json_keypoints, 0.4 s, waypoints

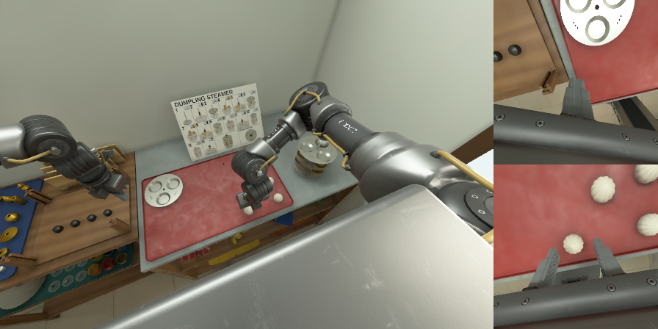R 380 -148 81, 21 0 -98, -1 -100 0, 52. L 521 268 187, 0 0 -100, -50 -87 0, 0. Base. Head -22 54. Camera 118 -26 746, 54 -22 -81, -37 -93 0
{"right": {"points": [355.6, -147.2, 198.4, 380.7, -111.4, 80.9, 380.0, -183.9, 81.0]}, "left": {"points": [521.3, 268.2, 306.8, 515.9, 259.1, 186.9, 525.9, 276.5, 186.8]}, "base": [0.0, 0.0, 0.000], "head": [-0.382, 0.948]}

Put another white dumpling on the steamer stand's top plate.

{"right": {"points": [350.6, -138.7, 180.3, 375.6, -102.7, 62.8, 375.0, -175.2, 62.9]}, "left": {"points": [521.3, 267.7, 307.0, 515.7, 258.4, 187.0, 526.0, 276.1, 186.9]}, "base": [-0.2, -0.1, 0.000], "head": [-0.383, 0.948]}
